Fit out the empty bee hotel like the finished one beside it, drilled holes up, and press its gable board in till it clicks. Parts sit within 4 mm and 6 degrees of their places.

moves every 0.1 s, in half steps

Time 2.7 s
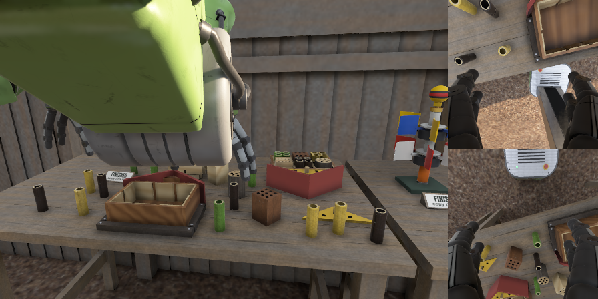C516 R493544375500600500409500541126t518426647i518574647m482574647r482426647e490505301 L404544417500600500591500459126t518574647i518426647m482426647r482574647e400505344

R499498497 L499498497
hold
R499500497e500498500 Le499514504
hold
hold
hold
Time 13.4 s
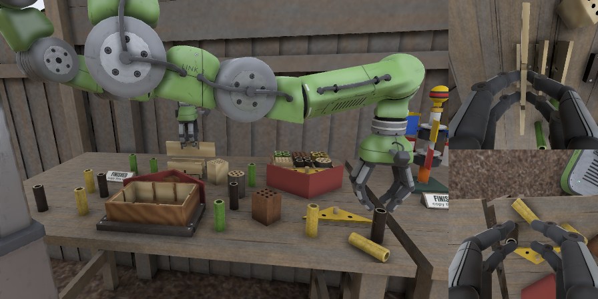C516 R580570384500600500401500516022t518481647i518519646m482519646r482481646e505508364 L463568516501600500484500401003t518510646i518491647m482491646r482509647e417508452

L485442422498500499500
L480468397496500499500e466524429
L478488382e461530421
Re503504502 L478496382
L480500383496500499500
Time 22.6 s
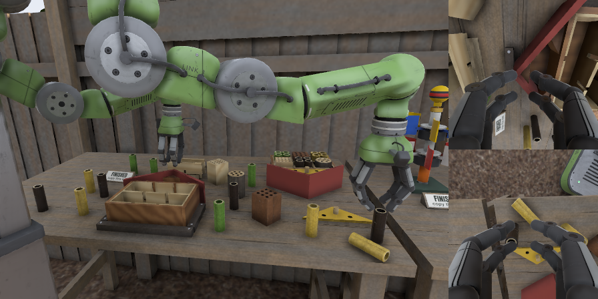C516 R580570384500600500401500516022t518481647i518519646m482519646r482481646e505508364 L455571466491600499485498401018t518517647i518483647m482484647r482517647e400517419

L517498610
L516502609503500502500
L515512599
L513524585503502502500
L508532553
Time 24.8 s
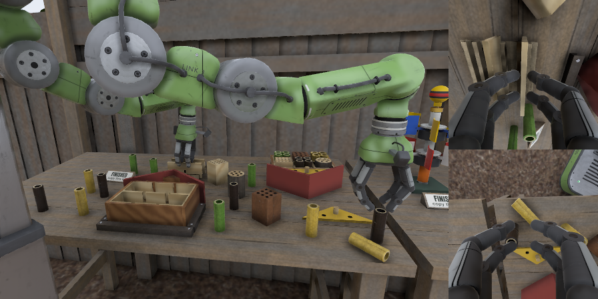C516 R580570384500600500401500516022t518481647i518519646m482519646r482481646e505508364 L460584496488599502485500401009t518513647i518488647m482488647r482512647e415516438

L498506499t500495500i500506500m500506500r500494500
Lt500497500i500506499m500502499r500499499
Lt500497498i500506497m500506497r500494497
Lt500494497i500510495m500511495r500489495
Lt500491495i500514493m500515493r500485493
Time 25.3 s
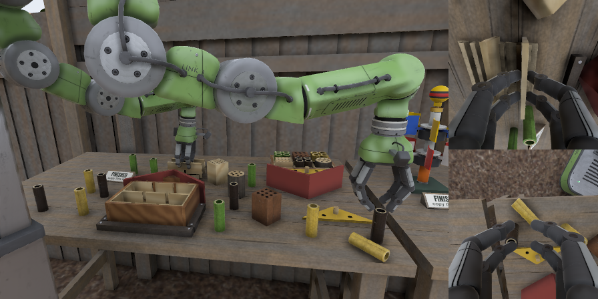C516 R580570384500600500401500516022t518481647i518519646m482519646r482481646e505508364 L460585496488599502485500401004t518510647i518491647m482491647r482510647e415517438

Lm500514494
hold
hold
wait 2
L497498498
hold
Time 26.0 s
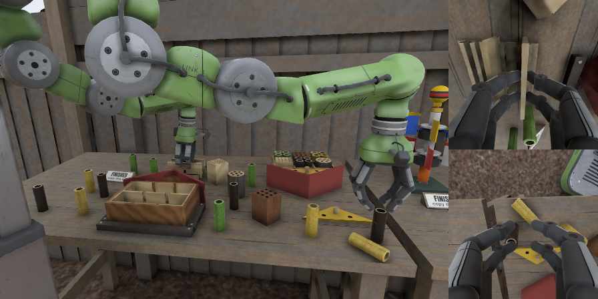C516 R580570384500600500401500516022t518481647i518519646m482519646r482481646e505508364 L460585496488599502485500401003t518510646i518491647m482491647r482510646e415517438

hold
hold
L497490501
L497478501
L498466499
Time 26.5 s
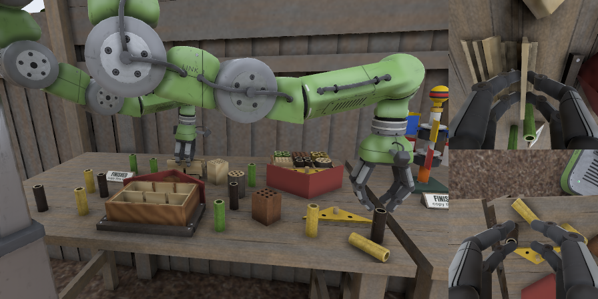C516 R580570384500600500401500516022t518481647i518519646m482519646r482481646e505508364 L460583496488599502485500401003t518510646i518491647m482491647r482510646e415516438

L498456499
L498448499
L497442498500502500500
L496442492498514499500
L493442486497528498500
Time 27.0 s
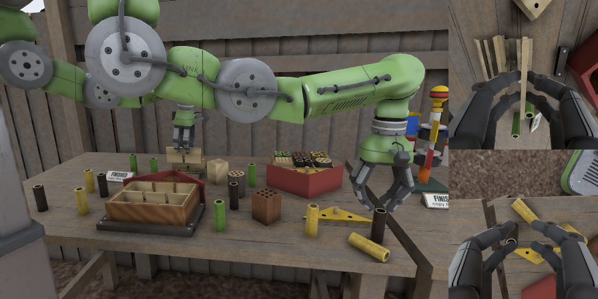C516 R580570384500600500401500516022t518481647i518519646m482519646r482481646e505508364 L460569495489599503478500402003t518510646i518491647m482491647r482510646e414512437

L487450472496536499500
L485456458496538499500
L482470444496536499500
L479480438497536498500
L476492431497536498500
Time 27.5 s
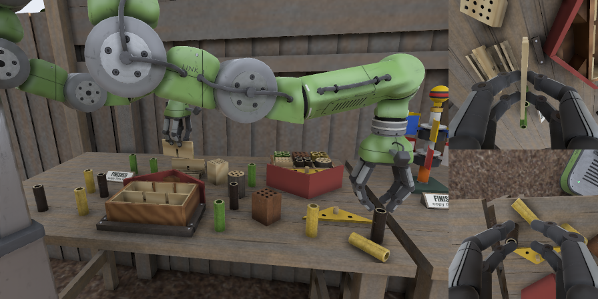C516 R580570384500600500401500516022t518481647i518519646m482519646r482481646e505508364 L456560482492600504448499415003t518510646i518491647m482491647r482510646e408512429

L477498429497536498500
L476502428496536499500
L477502429496536499500
L476500431497536501500
L476500431498538499500
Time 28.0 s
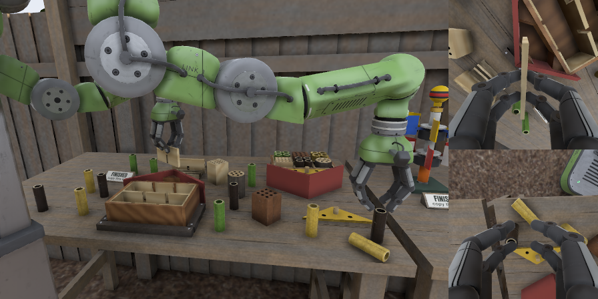C516 R580570384500600500401500516022t518481647i518519646m482519646r482481646e505508364 L451560465494600504423498436003t518510646i518491647m482491647r482510646e397515416

L476500428497538498500
L476502428497536498500
L477500429498536499500
L476500431498536499500
L476500431497536501500
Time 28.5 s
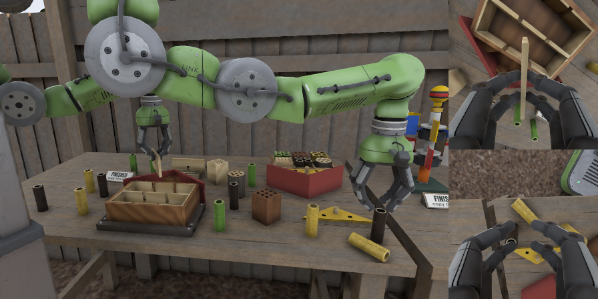C516 R580570384500600500401500516022t518481647i518519646m482519646r482481646e505508364 L445560447497600505407499464003t518510646i518491647m482491647r482510646e384516406

L476502431497536501500
L478502432498536499500
L479502435498536499500
L482508447498536499500
L485518461498536499500
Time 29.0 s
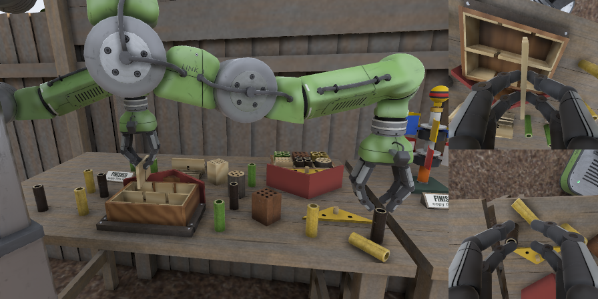C516 R580570384500600500401500516022t518481647i518519646m482519646r482481646e505508364 L441562431499600505400499496003t518510646i518491647m482491647r482510646e371516402

L492522480498536499500
L496518492500534500500
L498510499500522500500
Le503536502
hold
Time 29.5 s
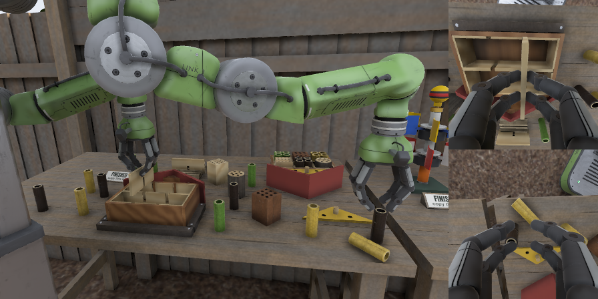C516 R580570384500600500401500516022t518481647i518519646m482519646r482481646e505508364 L440565429500600505401499516003t518510646i518491647m482491647r482510646e369518402

hold
L497506498502498497500
L496514499
L496518499
L497516501
L498512503501500498500
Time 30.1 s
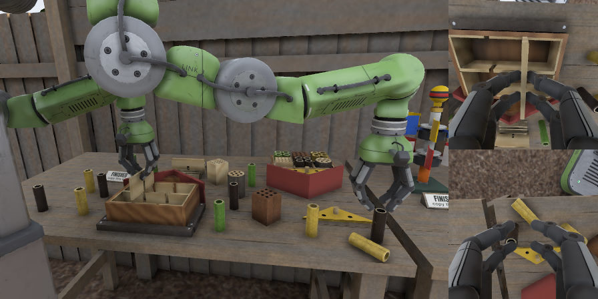C516 R580570384500600500401500516022t518481647i518519646m482519646r482481646e505508364 L440568429502600506401501515003t518510646i518491647m482491647r482510646e367519402

L498506506
L499506502504500498500
L498508496508500498500
L496510495510500499500
L498508496508500498500
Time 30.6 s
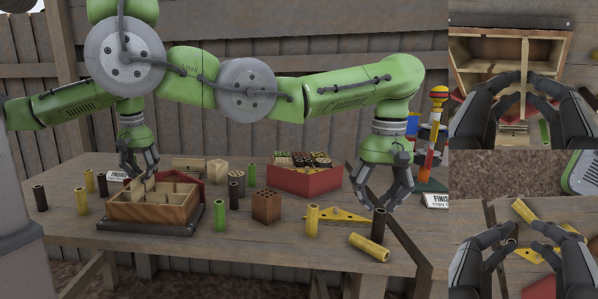C516 R580570384500600500401500516022t518481647i518519646m482519646r482481646e505508364 L440571429503599510401501515003t518510646i518491647m482491647r482510646e365520402

L498508496
L498506496
L497504498
L497502498
hold
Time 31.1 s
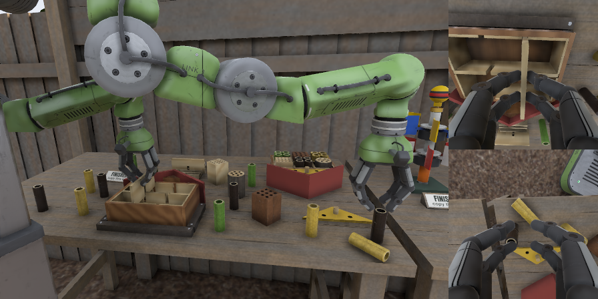C516 R580570384500600500401500516022t518481647i518519646m482519646r482481646e505508364 L440572429503599512401501515003t518510646i518491647m482491647r482510646e364521402

hold
L497510498
L497520498
L498528499
L498528499
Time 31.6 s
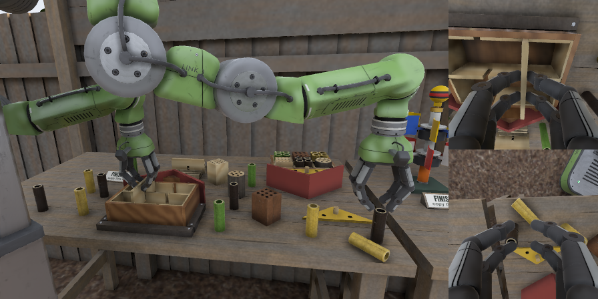C516 R580570384500600500401500516022t518481647i518519646m482519646r482481646e505508364 L440577429503599512401501515003t518510646i518491647m482491647r482510646e364521402

L497530498
L498530499
L498526499
L497522498t500494497i500510495m500511495r500490496
L496514499t500498500i500504499m500504499r500497499
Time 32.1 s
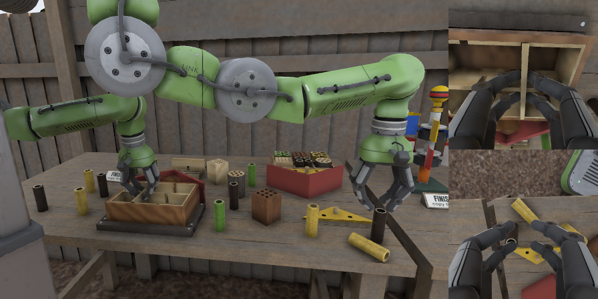C516 R580570384500600500401500516022t518481647i518519646m482519646r482481646e505508364 L440583429503599512401501515003t518510646i518491647m482491647r482510646e364523402

L498506499t500501500i500499500m500499500r500501500
Lt500501500i500499500m500499500r500501500
Lt500502500i500498500m500498500r500501500
Lt500502500i500498500m500498500r500502500
Lt500503500i500497500m500497500r500503500
Lt500501500i500496500m500496500
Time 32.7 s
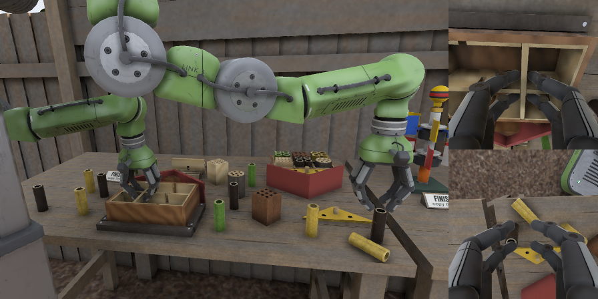C516 R580570384500600500401500516022t518481647i518519646m482519646r482481646e505508364 L440584429503599512401501515011t518514646i518487647m482487647r482514647e363523402

Lt500501500r500502500
L498498499500498500500
L498486499498486499500t500501500
L497472501497472498500r500501500
L498456503497464498500
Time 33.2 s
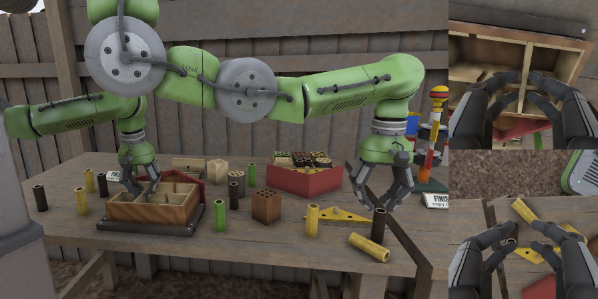C516 R580570384500600500401500516022t518481647i518519646m482519646r482481646e505508364 L440580429502599511400502502014t518515647i518485647m482485647r482515647e364522402

L499448509497464501500
L507450526497464501500
L512460547497464501500t500502500i500498499m500498499r500501499
L518476570497462501500
L523492585499462502500i500498500r500501500
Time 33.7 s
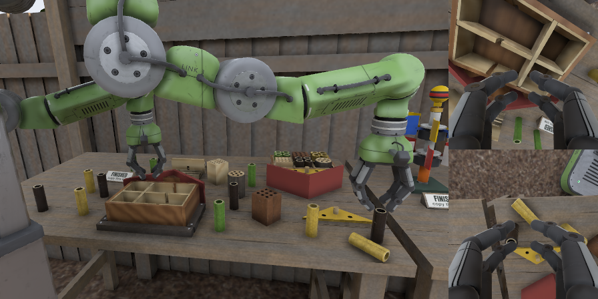C516 R580570384500600500401500516022t518481647i518519646m482519646r482481646e505508364 L443570440499600508405501470017t518517647i518484646m482483646r482516646e373520402

L524498590500464500500
L524500590500464500500e567508533
L524498590500464500500e567506540
L522498592502464501500e566502549
L524498590502464501500e563494554
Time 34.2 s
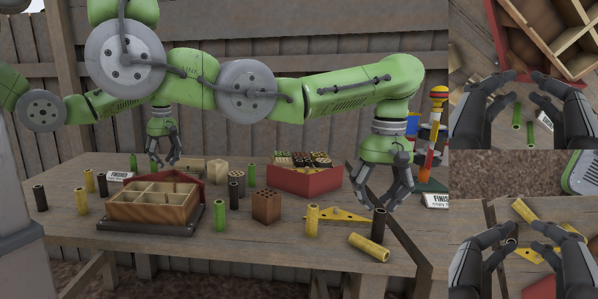C516 R580570384500600500401500516022t518481647i518519646m482519646r482481646e505508364 L450570464495600506419500441019t518517647i518483647m482483646r482517647e391521411

L524500590502464501500e560492557
Re502498501 L524500590503464499500e558490561
Re502496501 L524500590503464499500e556488564
L524498590502464501500
L524498590502464501500
